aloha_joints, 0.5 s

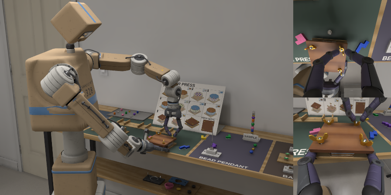R joints 44 3 -108 69 23 -18 148, 406 133 11, 54 75 -38, 81 -59 0, 118, tips 0 -68 146, 0 67 147. L joints 90 2 -117 47 -69 17 -71, 493 176 69, 0 0 -100, 88 -48 0, 13, tips 0 16 146, 0 -14 146. Torso joints 595. Base. Camera 337 -1414 692, 1 97 -26, 100 -1 -1
[1.565, 0.039, -2.041, 0.820, -1.206, 0.299, -1.233, 0.11, 0.000, 0.016, 0.146, 0.000, -0.014, 0.146, 0.768, 0.051, -1.892, 1.196, 0.408, -0.316, 2.589, 0.94, 0.000, -0.068, 0.146, 0.000, 0.067, 0.147, 0.595, 0.000, 0.000, 0.000]

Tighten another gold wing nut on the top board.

[1.554, 0.041, -1.941, 0.770, -1.294, 0.247, -0.105, 0.11, 0.000, 0.015, 0.146, 0.000, -0.016, 0.146, 0.769, 0.052, -1.893, 1.197, 0.407, -0.316, 2.588, 0.82, 0.000, -0.046, 0.150, 0.000, 0.030, 0.150, 0.594, 0.000, 0.000, 0.000]
